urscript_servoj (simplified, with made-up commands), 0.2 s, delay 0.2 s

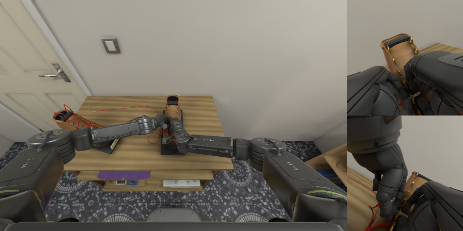R joints 50 22 -94 88 -23 -54 114, 561 24 114, 45 32 -83, 88 1 48, 6, tips 15 26 90, 15 53 92, 5 36 62, -8 34 56, -18 33 50. L joints 57 34 -90 91 19 -38 93, 560 41 112, 7 -40 -91, -99 3 -9, 0, tips 15 -31 90, 16 -44 92, 6 -37 57, -8 -34 51, -18 -33 46. Torso joints 849. Base. Head 0 50. Camera 131 1 714, 64 0 -77, 0 -100 0
right: servoj([0.8769, 0.3845, -1.6334, 1.5393, -0.4059, -0.9400, 1.9832])
right: rq_move(237)
right: set_thumb([0.015, 0.026, 0.090])
right: set_index([0.015, 0.053, 0.092])
right: set_middle([0.005, 0.036, 0.062])
right: set_ring([-0.008, 0.034, 0.056])
right: set_little([-0.018, 0.033, 0.050])
left: servoj([0.9953, 0.5884, -1.5779, 1.5900, 0.3243, -0.6694, 1.6234])
left: rq_move(255)
left: set_thumb([0.015, -0.031, 0.090])
left: set_index([0.016, -0.044, 0.092])
left: set_middle([0.006, -0.037, 0.057])
left: set_ring([-0.008, -0.034, 0.051])
left: set_little([-0.018, -0.033, 0.046])
set_torso([0.849])
set_base([0.000, 0.000, 0.0000])
set_head([0.0009, 0.8736])

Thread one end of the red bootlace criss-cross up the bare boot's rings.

right: rq_move(244)
right: set_thumb([0.015, 0.028, 0.090])
right: set_index([0.015, 0.050, 0.092])
right: set_little([-0.018, 0.033, 0.049])
left: set_thumb([0.015, -0.033, 0.089])
left: set_index([0.017, -0.041, 0.090])
left: set_middle([0.005, -0.037, 0.057])
left: set_ring([-0.009, -0.034, 0.051])
set_base([0.000, 0.000, -0.0001])
set_head([-0.0008, 0.8730])
